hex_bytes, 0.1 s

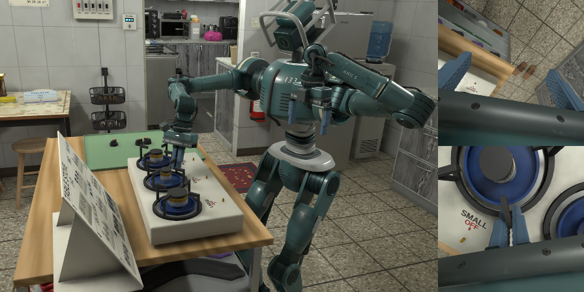R -123 530 1204, -12 96 -24, -90 0 43, 6. L 277 335 1099, 0 100 0, 62 0 -79, 110. Base. Camera 632, 1 35 94, 100 -4 0

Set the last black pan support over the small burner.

7FB802815800800800FFF800800800800800800000800800800
